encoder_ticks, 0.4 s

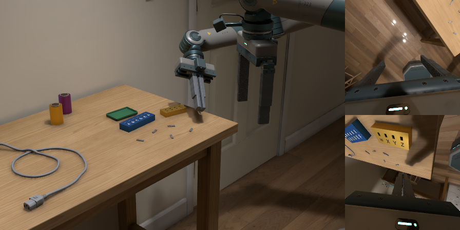R joints 56 43 -58 72 -63 66 -97, 707 -201 55, 9 82 -56, -94 -11 -32, 5. L joints 98 31 -91 83 96 -94 52, 689 192 210, 0 0 -100, 0 -100 0, 128. Torso joints 678. Camera 1098 1224 660, -19 -90 -40, -98 21 0
2685,2536,1392,2864,1336,2801,949,5,3160,2406,1014,2989,3140,979,2634,128,678

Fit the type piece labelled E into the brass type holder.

2734,2574,1372,2949,1165,2776,740,5,3160,2406,1014,2989,3140,979,2634,128,678
